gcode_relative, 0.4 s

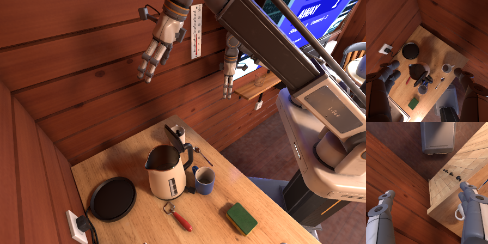R 442 -180 215, 0 0 -100, 0 100 0, 126, tips 0 -75 146, 12 74 147, -12 74 147. L 691 167 496, 44 4 -90, -16 -98 -12, 110, tips 0 65 146, 12 -63 147, -12 -63 147. Camera 530 639 739, 13 -71 -69, -99 -14 -4

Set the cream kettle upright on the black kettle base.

T1 G91 G1 X-0.6 Y-34.8 Z-0.4
T2 G91 G1 X1.5 Y-8.7 Z-56.1 A14.6 B12.5 C-23.7 S85.6
T2 M100 (thumb) 0.0 -9.1 0.6
T2 M100 (index) 0.0 15.3 0.1
T2 M100 (middle) 0.0 15.3 0.1
